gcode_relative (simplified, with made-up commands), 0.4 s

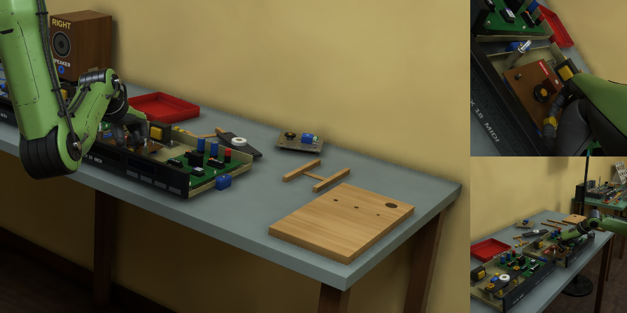R 403 -281 16, 2 -25 -97, 100 -2 3, 1, tips 18 35 106, 19 58 108, 7 43 71, -10 41 63. Base. Camera -1130 -915 682, 90 23 -37, 28 -96 8

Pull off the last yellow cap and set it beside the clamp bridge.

G91 G1 X1.8 Y2.4 Z8.4 A0.0 B0.0 C0.0 S0.0
M100 (middle) 0.0 0.1 -3.0
M100 (ring) 0.0 0.0 -2.9
